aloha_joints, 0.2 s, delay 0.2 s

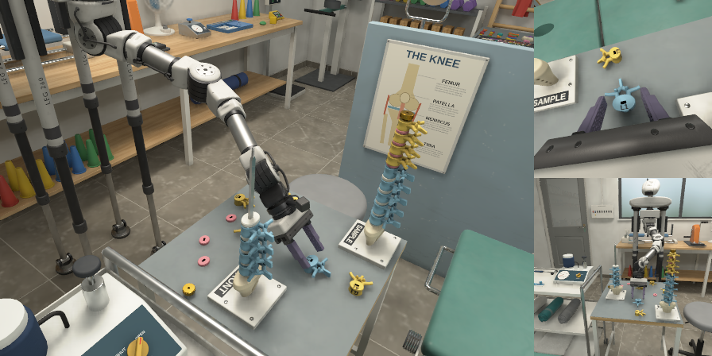R joints -18 77 104 48 126 38 -52, 1046 -71 767, 69 0 -73, -1 -100 -1, 60. Torso joints 649. Base. Camera 1281 -673 1407, -44 70 -56, 83 56 5
[-0.317, 1.352, 1.809, 0.836, 2.195, 0.666, -0.908, 0.54, 0.649, 0.000, 0.000, 0.000]

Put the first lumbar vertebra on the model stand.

[-0.282, 1.306, 1.812, 0.755, 2.201, 0.617, -0.892, 0.54, 0.649, 0.000, 0.000, 0.000]
